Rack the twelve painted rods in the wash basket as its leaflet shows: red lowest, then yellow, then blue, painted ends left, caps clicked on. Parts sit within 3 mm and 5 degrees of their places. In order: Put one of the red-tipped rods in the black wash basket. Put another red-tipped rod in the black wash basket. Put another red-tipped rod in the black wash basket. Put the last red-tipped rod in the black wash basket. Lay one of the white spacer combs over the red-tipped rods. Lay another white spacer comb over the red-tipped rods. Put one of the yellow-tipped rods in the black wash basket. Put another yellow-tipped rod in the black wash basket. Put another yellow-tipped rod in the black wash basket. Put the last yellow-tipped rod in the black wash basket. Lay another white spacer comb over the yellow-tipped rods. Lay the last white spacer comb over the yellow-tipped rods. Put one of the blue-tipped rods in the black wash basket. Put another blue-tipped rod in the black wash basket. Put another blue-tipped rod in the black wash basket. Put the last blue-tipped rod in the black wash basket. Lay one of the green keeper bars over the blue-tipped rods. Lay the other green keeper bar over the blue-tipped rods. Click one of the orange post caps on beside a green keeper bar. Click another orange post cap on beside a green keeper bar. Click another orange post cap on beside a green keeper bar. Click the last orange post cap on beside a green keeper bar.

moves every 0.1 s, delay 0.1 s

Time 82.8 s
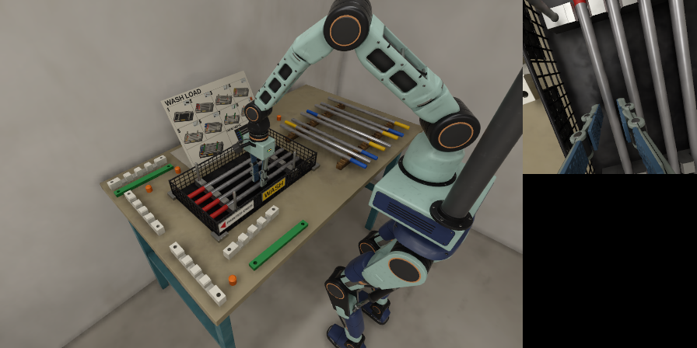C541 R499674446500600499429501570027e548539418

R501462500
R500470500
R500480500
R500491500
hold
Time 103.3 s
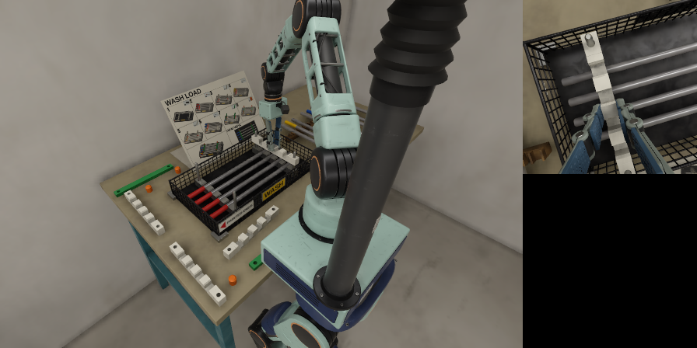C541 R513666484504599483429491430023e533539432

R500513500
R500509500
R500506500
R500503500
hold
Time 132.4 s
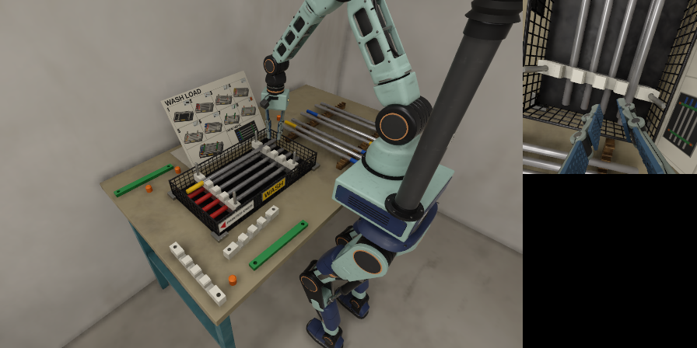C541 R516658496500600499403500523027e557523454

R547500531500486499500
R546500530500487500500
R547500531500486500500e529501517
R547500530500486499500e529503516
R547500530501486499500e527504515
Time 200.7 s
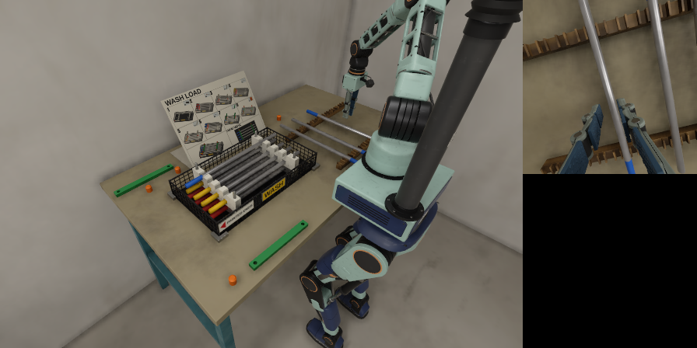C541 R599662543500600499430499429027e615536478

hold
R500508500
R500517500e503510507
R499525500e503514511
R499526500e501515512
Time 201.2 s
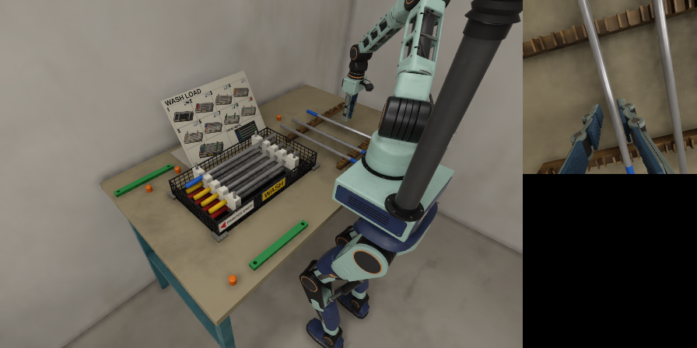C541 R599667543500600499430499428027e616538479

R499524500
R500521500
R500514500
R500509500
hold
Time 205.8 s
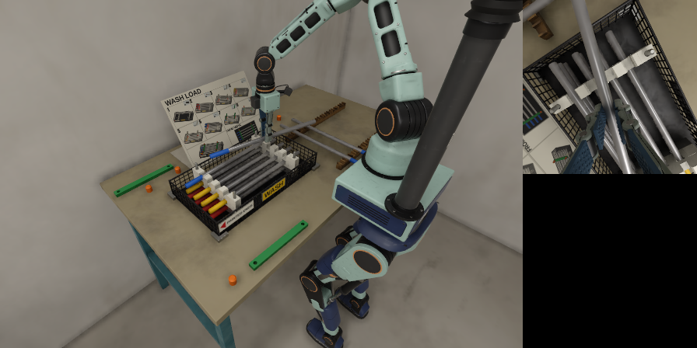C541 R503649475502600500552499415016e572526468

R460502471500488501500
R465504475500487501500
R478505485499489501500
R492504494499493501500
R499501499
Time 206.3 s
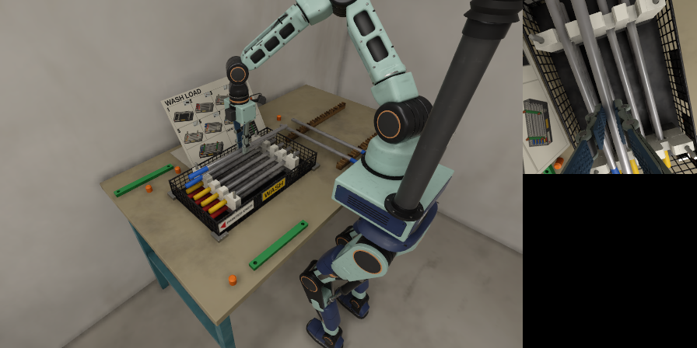C541 R483652462501600500569499428016e556533468

hold
hold
hold
R501504500
R500512499
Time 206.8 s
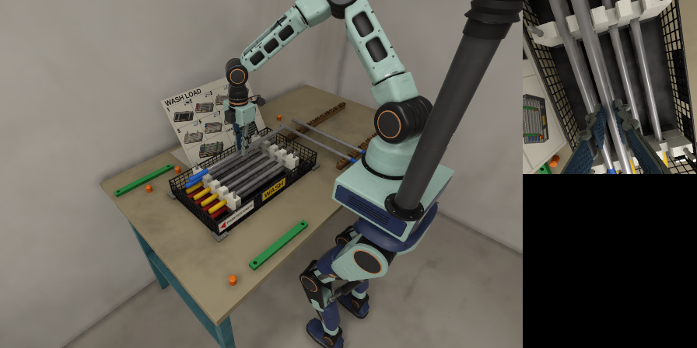C541 R483653461501600499571499430016e556534469

R500518499
R501519500
R501517500
R501514500
R500509500
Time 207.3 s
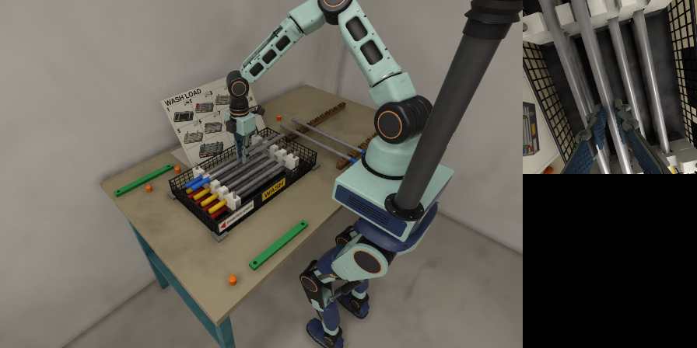C541 R483663461501600499571499430016e552539470

R500505500e498506503
R500500500
R500498500
hold
hold
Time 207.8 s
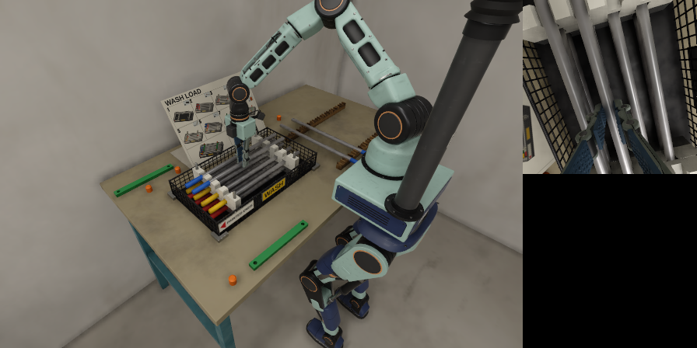C541 R483666461501600499571499430016e551541472

R500501500500500500514
R500501500500500500511
hold
R501500500500500500500
R501496500500501500500
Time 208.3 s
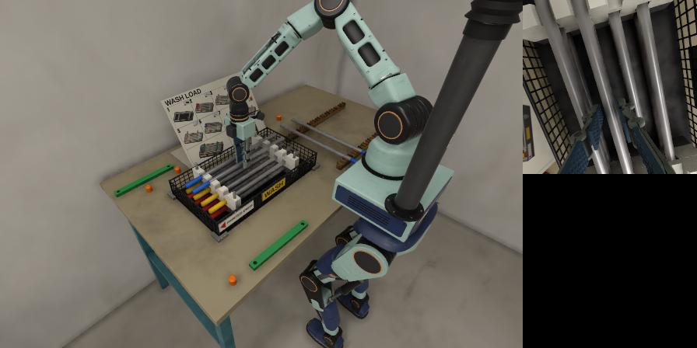C541 R483667461501600499571499430027e550541472

R501488500500504500500
R504479502500509500500
R510469506500514500500
R519467511500517500500
R528473517500519500500
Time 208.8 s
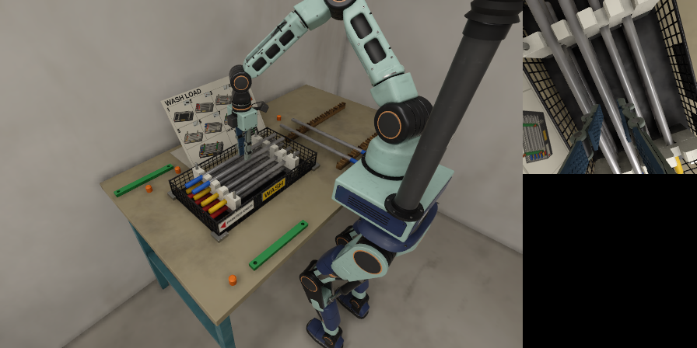C541 R486656463500600500559500419027e555535469

R535483522500518500500
R541491526499518499500
R546496529499518499500e532487498
R546499530500518499500e531489498
R547500530500517499500
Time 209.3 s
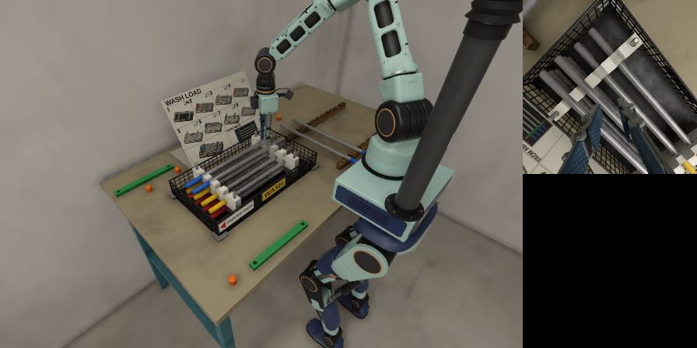C541 R507649477500600499528499404027e572524465

R546500529500517500500
R547500529500517499500
R548500530500517499500
R547500530500518499500
R546500529500518500500
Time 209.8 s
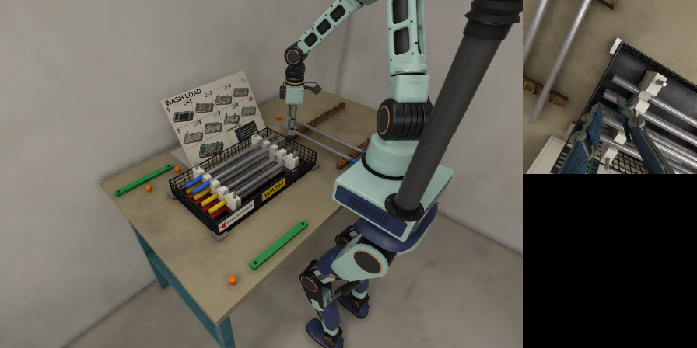C541 R532649493500600499496499400027e587519462

R546500529500517499500
R547500529500517499500e520500500
R546500529500517499500e520501501
R548500529501517499500e519502502
R546503529501517500500e517504504
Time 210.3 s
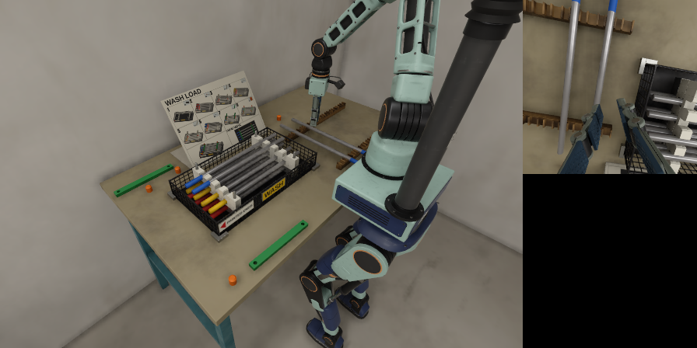C541 R557649509500600499464499407027e598519461

R543508527500517500500
R538515524500518499500
R528523517500518499500
R517525511501515499500
R507520505501510499500
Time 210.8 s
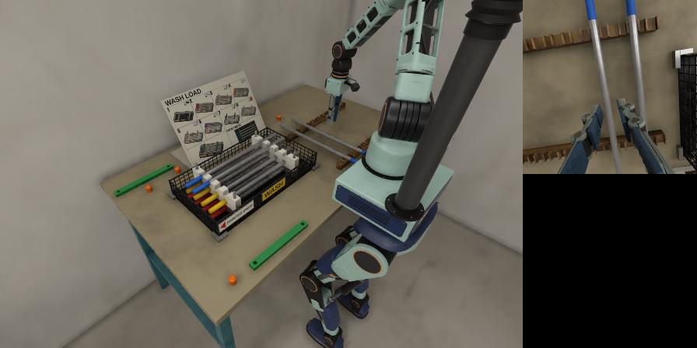C541 R577657521500600498436498423027e605523467

R502513501501506500500
hold
hold
hold
hold
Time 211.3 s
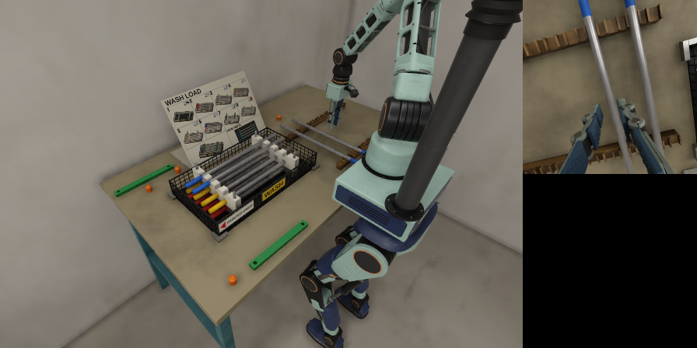C541 R578662522500600499430499428027e605526470

R500508500
R500517500
R499525500
R499527501500500499500
R500525500
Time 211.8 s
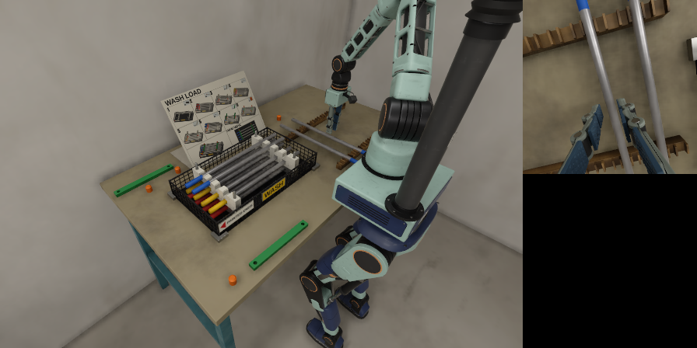C541 R578670521500600499430499428027e604529474

R500520500
R500514499
R500509500
R500504500
hold
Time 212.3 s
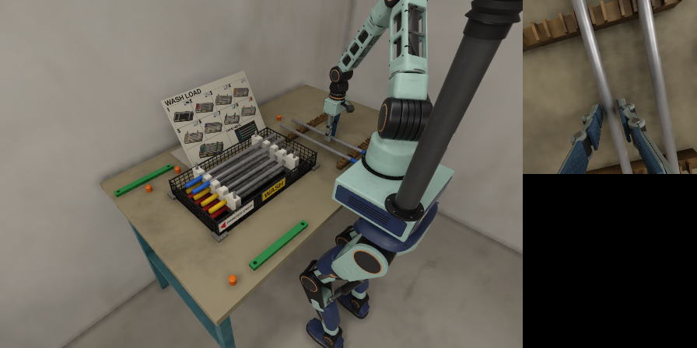C541 R578678522500600499430500429027e602535480

hold
R500500500500500500473
R500500500
hold
hold
hold
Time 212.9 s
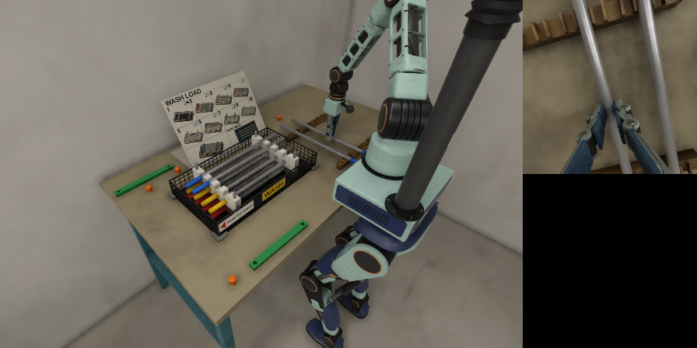C541 R578678522500600499430500429016e601535480

hold
hold
hold
R500491500
R500481500
R499465501500503500500e508481481
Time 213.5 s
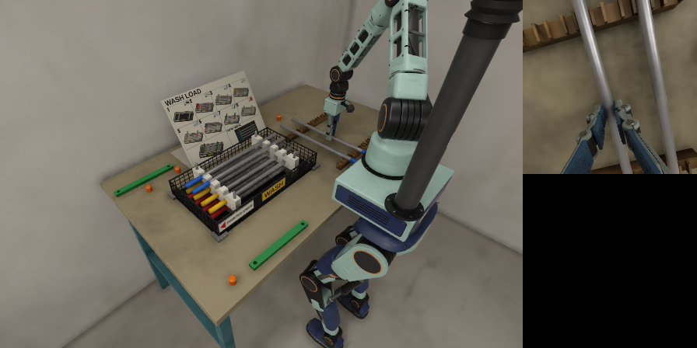C541 R578677522501600499430500429016e602534480

R499453499500506500500
R495453496501511501500
R489460492501516501500
R482469486500518500500
R475474482499518500500
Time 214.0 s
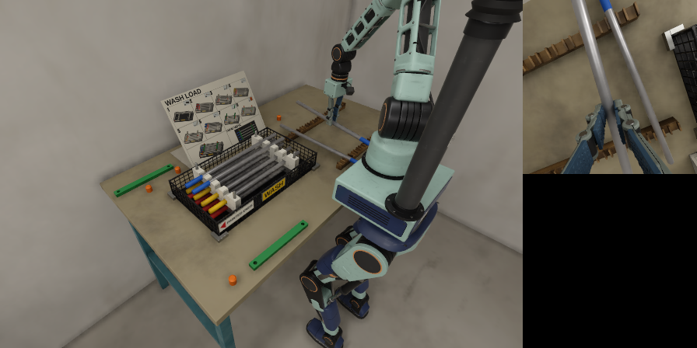C541 R575656519500600500417500444016e602523467

R468481476500518500500
R464487472500517500500
R460492469500517500500
R457495467499517500500
R456497466499517501500
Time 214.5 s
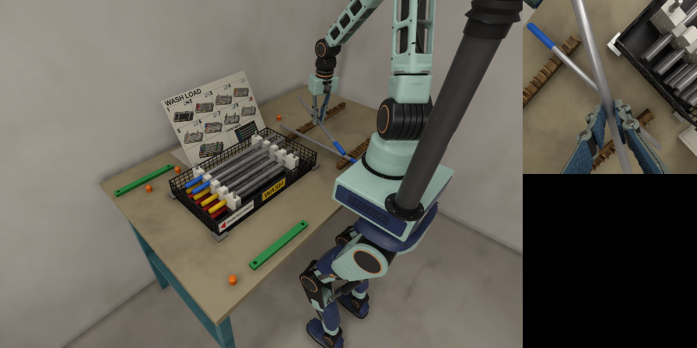C541 R556649505501600500403501477016e591515456

R457498467499517501500
R458497468500517501500e482499492
R456497466500518500500e481500492
R457498466500518500500e479501492
R457498467499518501500e478502492
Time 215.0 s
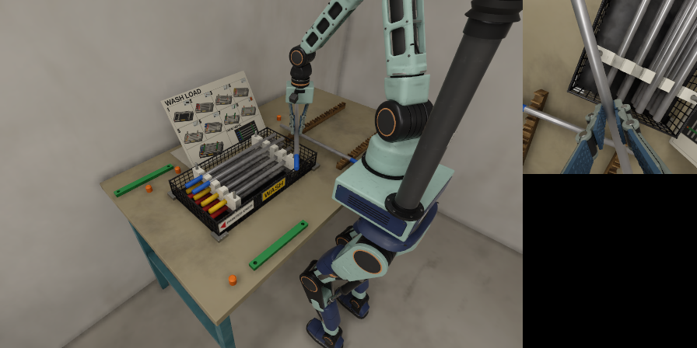C541 R533649486501600500401501512016e579514450

R458497467499518501500
R458497467499517501500
R456497466500516501500
R457498466500514501500
R458499467499513501500
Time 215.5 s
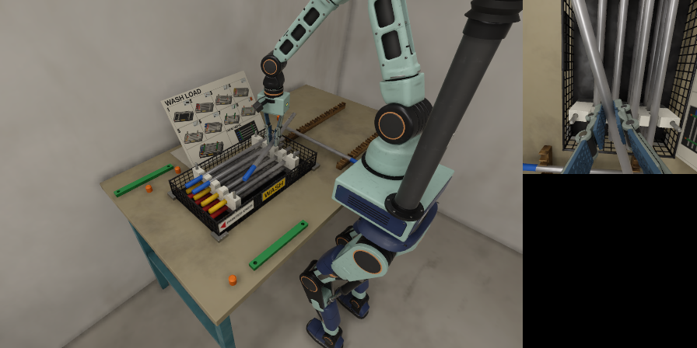C541 R509649468501600500410501544016e566515445

R459499467499514501500
R466501474499515501500
R475503481500515501500
R487504490500511501500
R495504496500506501500
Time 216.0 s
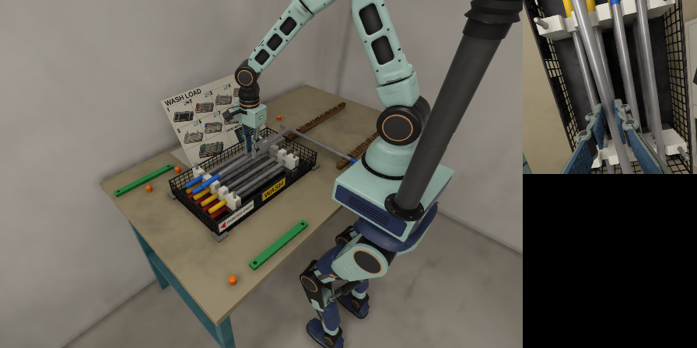C541 R492651454501600500427501568016e553519440

R501502500
hold
R501497500500500500500
hold
R500498500
R500504500
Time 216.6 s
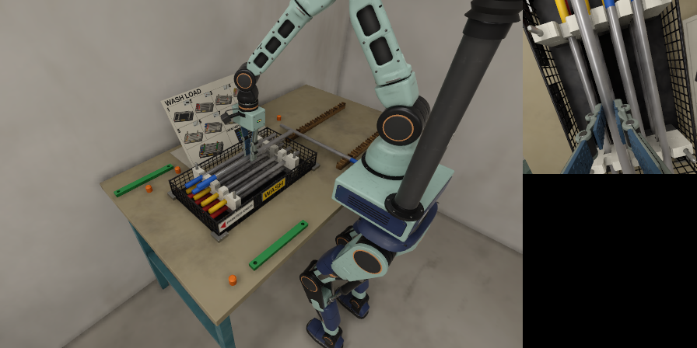C541 R491653454500600499429501570016e551520440

R500511500e494507508
R500517500e491509509
R500519500
R500517500
R501514500
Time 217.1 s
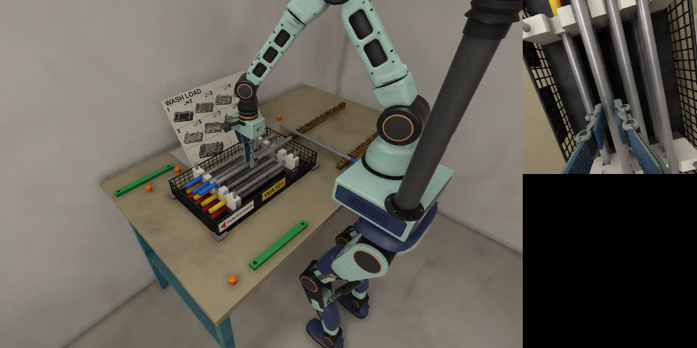C541 R491662454501600499429501570016e547524443

R501509500
R500504500
hold
R500498500
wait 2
R500500500500500500514
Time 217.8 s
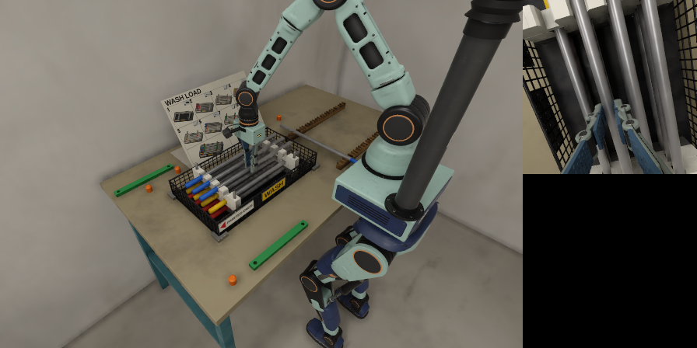C541 R491667454501600499429501570016e543527444

R500500500500500500511
hold
hold
R501495499
R501487499
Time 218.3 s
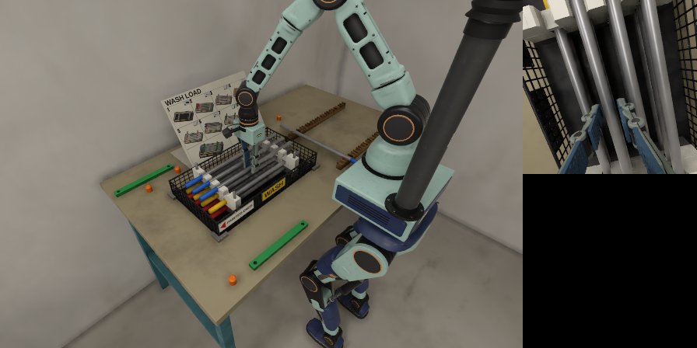C541 R491666454501600499429501570027e543527445

R501480501500497500500
R503476502500493500500
R509478506500488500500
R518486513500484500500
R528493521500482500500
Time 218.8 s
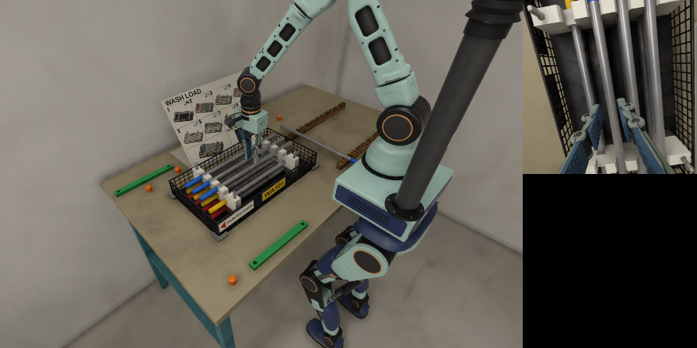C541 R494656456500600500420500560027e550521443

R536496528499482500500
R541498531500482499500
R539499529500481499500e526495513
R536500526500481500500
R534500526500481500500
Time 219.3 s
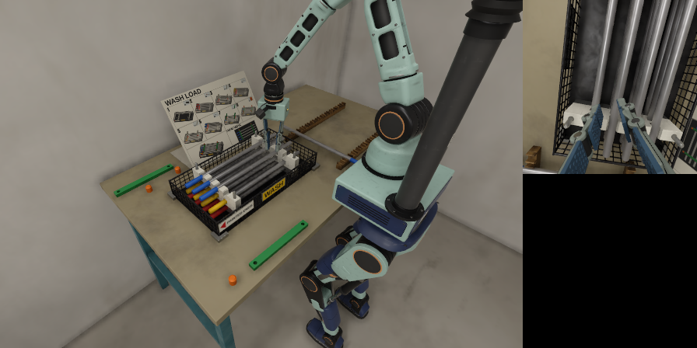C541 R513654470500600499404500529027e564517449

R534500526500481499500
R536500526500480499500
R535500526500481500500
R536500526501481500500
R535500526501481499500
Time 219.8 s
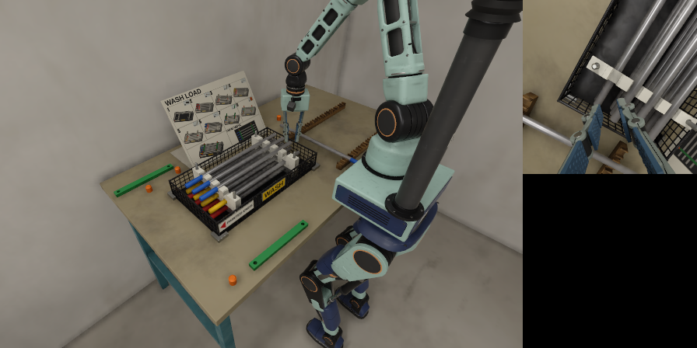C541 R532654485499600499400499493027e577516454

R535500526501480499500
R536500527500480499500e525503511
R539501529500481499500
R539503529500482500500
R536506526500481500500
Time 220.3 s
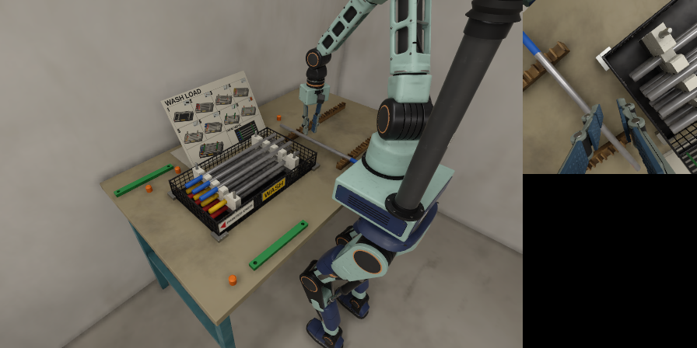C541 R552654499500600499409500458027e589517459

R528510520501481499500
R519514515501481499500
R512514509501484499500
R506511505500489500500
R502506501500494500500
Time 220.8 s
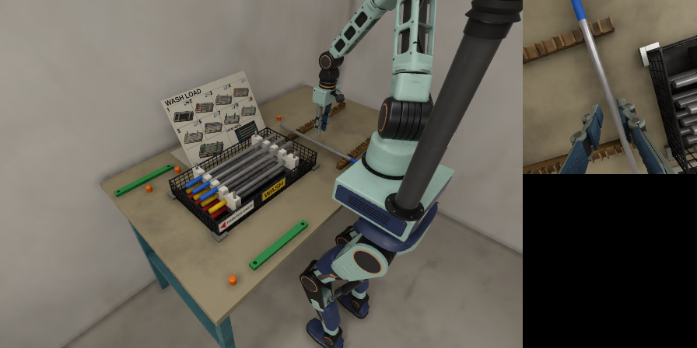C541 R563661508500600499427500431027e598522466

R500503500
hold
hold
hold
R500508500
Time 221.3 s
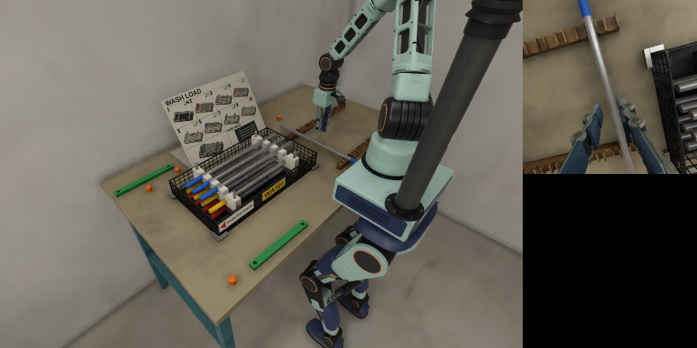C541 R563662508500600499430499429027e598523467

R500517500
R500524500
R500527499
R500524500
R500520500e495512512
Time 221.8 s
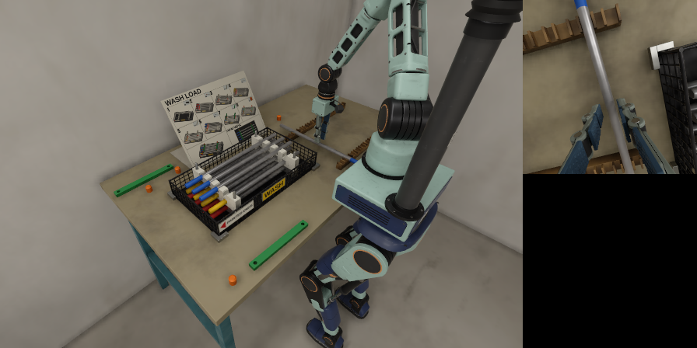C541 R563673508500600499430499429027e596528473

R500514500e497509508
R500509500501499500500e497505505
R500504500
hold
hold
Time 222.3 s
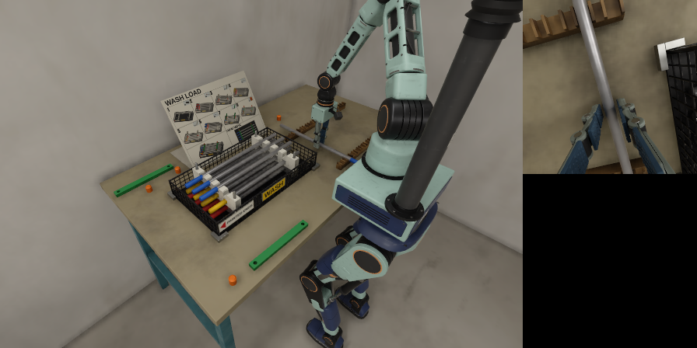C541 R563678508500600500430500428027e594532478

R500500500500500500473
hold
hold
hold
hold
hold
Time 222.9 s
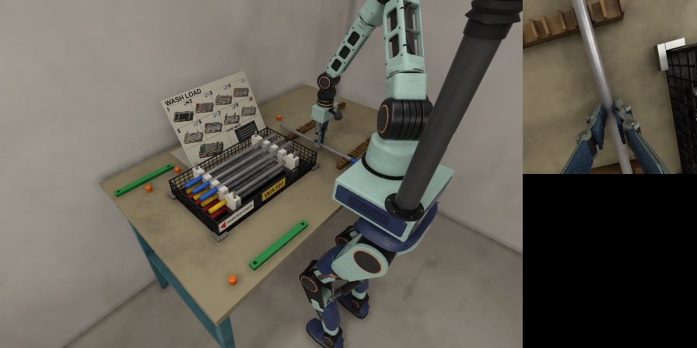C541 R563678508500600500430500428016e594532478

hold
hold
R500491500
R500481500
R499465501500502500500
R499452499500505500500
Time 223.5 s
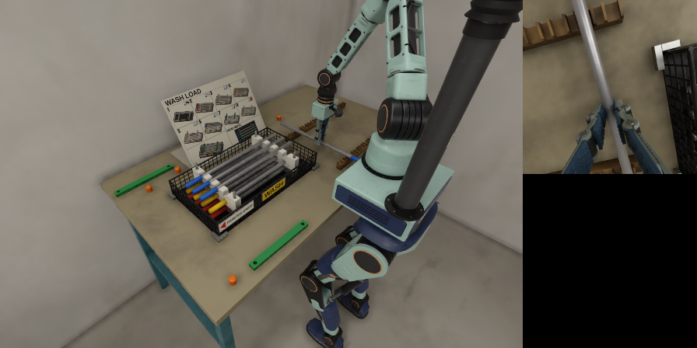C541 R563673508500600499430500429016e595530476

R497452498501510500500
R494459495501515500500
R490468490500518501500
R486471487500518501500
R481476482500518500500
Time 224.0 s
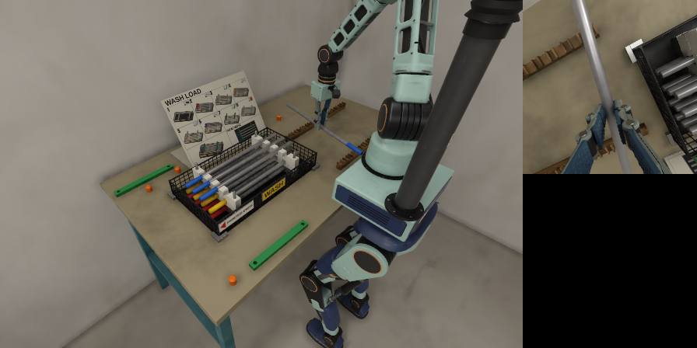C541 R560653505500600500414500449016e596518460

R476480478500518500500
R472486474500517500500
R469490471500517500500e487494486
R466494468499518500500e487496489
R465497467499518501500
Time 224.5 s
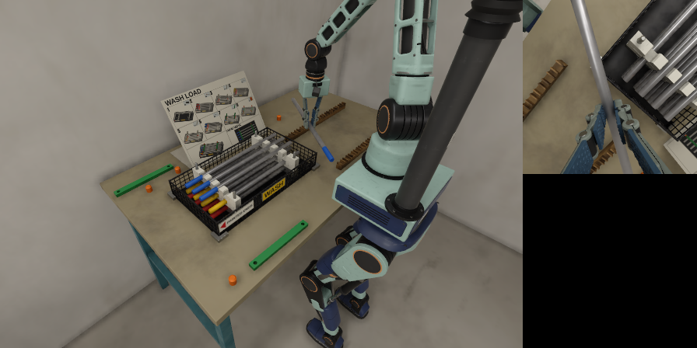C541 R546645491501600500402501482016e589512448

R465498467500517501500
R466498467500517501500
R466497467499518501500
R465497467499518500500
R465497467499518500500
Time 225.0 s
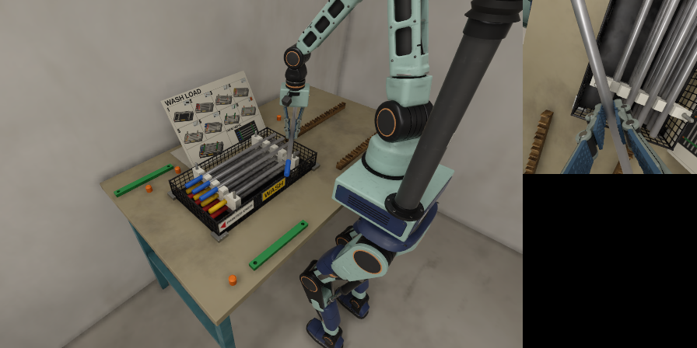C541 R527645473501600500402501518016e580511443

R465498467499517501500
R463499464500516501500
R462499463500515501500
R464501465499516501500
R468503469499517501500e478508501
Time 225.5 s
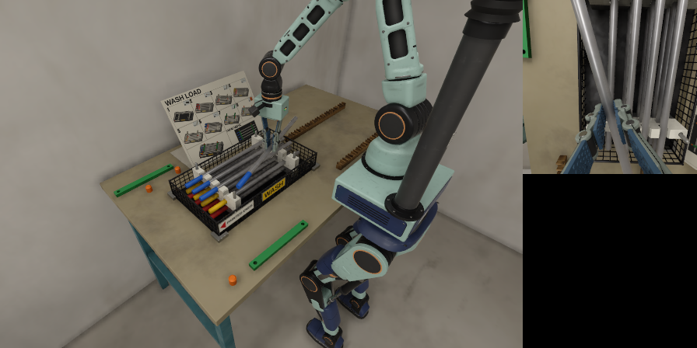C541 R508646454501600501413501549016e568512440

R478506479499517501500e482508502
R486508487499516501500
R494510494499510501500
R498510498500504500500
R501506500500501500500
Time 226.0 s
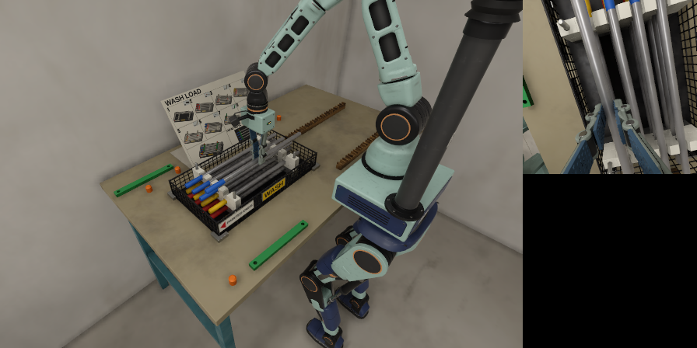C541 R499651446501600499429501570016e558516440

hold
hold
hold
R500504500
R500512500
